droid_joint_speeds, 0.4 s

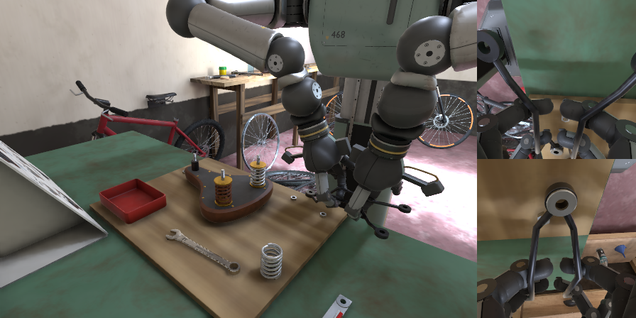R joints 86 17 -108 111 -47 -6 -4, 377 91 56, -9 42 -90, -99 -8 7, 6, tips 0 -13 129, 23 101 131, 0 11 130, -23 103 129. L joints 90 42 -110 121 -66 0 -21, 383 137 54, -14 -16 -98, 98 -15 -12, 6, tips 0 13 129, 23 -102 129, 0 -11 131, -23 -102 129. Torso joints 762. Base. Camera 891 248 368, -70 -59 -40, -65 76 0

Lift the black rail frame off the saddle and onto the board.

[-0.04, 0.00, -0.02, -0.03, 0.03, -0.02, -0.04, 0.95, 0.000, 0.000, 0.000, 0.000, 0.000, 0.000, 0.000, 0.000, 0.000, 0.000, 0.000, 0.000, -0.04, -0.01, -0.02, -0.04, 0.03, -0.03, -0.03, 0.96, 0.000, 0.000, 0.000, 0.000, 0.000, 0.000, 0.000, 0.000, 0.000, 0.000, 0.000, 0.000, 0.000, 0.000, 0.000, 0.000]
